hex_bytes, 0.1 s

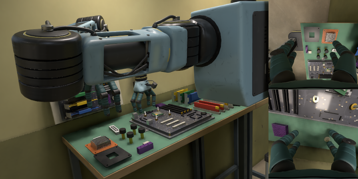R 15 319 1019, 3 100 3, -71 4 -70, 78, tips 19 -46 131, 19 48 131, -19 48 131, -19 -47 131. L -113 178 619, 0 100 0, -57 0 82, 100, tips 19 58 131, 19 -58 131, -19 -58 131, -19 58 131. Base. Camera 350, -2 22 98, 99 11 0

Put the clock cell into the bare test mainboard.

80481D7FB8008008008328008537AF8007BD7AF8007BD7AF8008537A88008008008008008001A7800800800800800800800800800800800800800800800
